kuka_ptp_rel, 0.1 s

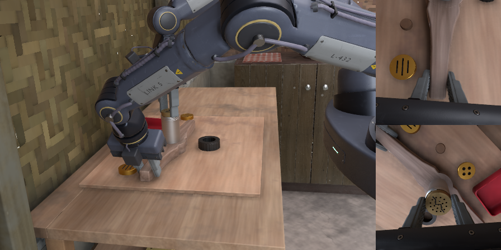R joints -18 53 -2 72 -20 62 -13, 567 -61 122, 0 0 -100, 64 -77 0, 43. L joints 15 66 25 65 -15 57 -92, 590 96 26, -8 -50 -86, -99 16 0, 29. Torso joints 520. Base. Camera 378 867 390, 14 -94 -31, -99 -14 -5

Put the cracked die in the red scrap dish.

R: PTP_REL {A1 -0.05, A2 0.08, A3 -0.01, A4 -0.12, A5 0.01, A6 0.12, A7 0.02}
R: GRIP(32.8)
L: GRIP(0.2)
